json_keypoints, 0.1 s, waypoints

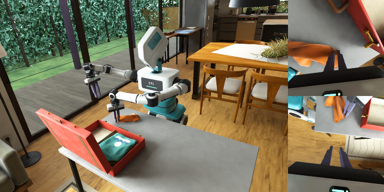R 352 -430 952, -1 21 -98, 100 0 -1, 28. L 393 -191 795, -8 -13 -99, 84 -55 0, 12. Base. Camera 1317 820 1672, -71 -55 -45, -58 81 -7
{"right": {"points": [353.0, -455.0, 1069.6, 328.2, -430.1, 952.4, 376.3, -430.2, 952.1]}, "left": {"points": [402.9, -175.2, 913.7, 407.0, -199.4, 795.1, 379.8, -181.7, 795.0]}, "base": [0.0, 0.0, 0.000]}

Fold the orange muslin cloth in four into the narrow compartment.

{"right": {"points": [353.1, -455.1, 1069.5, 328.3, -430.2, 952.3, 376.4, -430.3, 952.0]}, "left": {"points": [403.4, -175.1, 911.0, 404.6, -198.0, 792.5, 382.7, -183.8, 792.4]}, "base": [0.6, 0.1, 0.000]}
